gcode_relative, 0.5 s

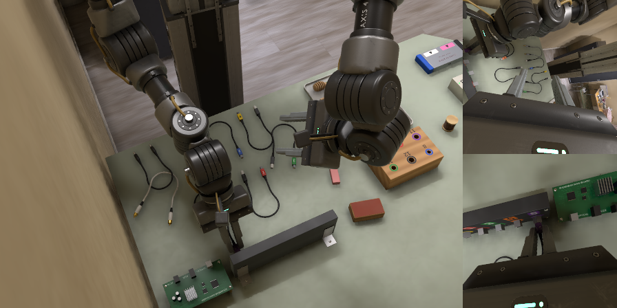R 607 -117 43, 48 6 -87, 13 -99 0, 12. L 522 21 269, -62 -45 -64, -78 39 49, 50. Camera 989 -183 998, -53 11 -84, 29 96 -6

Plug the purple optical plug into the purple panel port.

T1 G91 G1 X-5.3 Y-1.5 Z-0.2 A0.0 B0.0 C0.0 S0.4
T2 G91 G1 X-0.2 Y-0.3 Z0.0
